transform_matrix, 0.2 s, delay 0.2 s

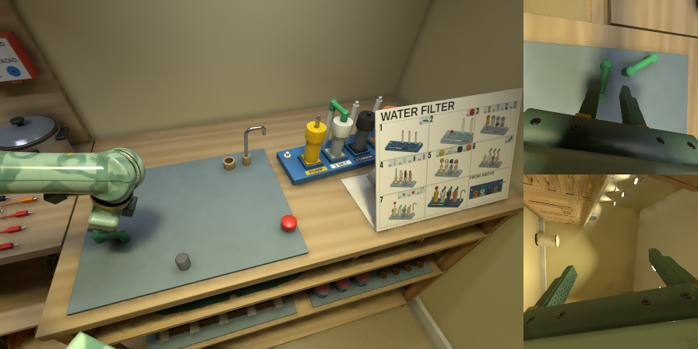R -191 -203 744, -79 54 29, 0 -47 88, 110. L 323 460 947, -3 51 -86, 91 36 18, 29. Base. Camera 127 27 1423, 67 23 -71, 33 -94 0
right matrix: -0.614 -0.001 -0.790 -0.191 -0.695 -0.474 0.540 -0.203 -0.375 0.881 0.290 0.744; gripper: 0.110
left matrix: -0.404 0.914 -0.029 0.323 0.783 0.362 0.505 0.460 0.473 0.181 -0.862 0.947; gripper: 0.029
base: 0.000 0.000 0.000

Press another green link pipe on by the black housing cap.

right matrix: -0.614 0.000 -0.790 -0.191 -0.695 -0.474 0.540 -0.203 -0.374 0.880 0.291 0.744
left matrix: -0.406 0.914 -0.026 0.316 0.790 0.365 0.493 0.469 0.460 0.180 -0.869 0.905
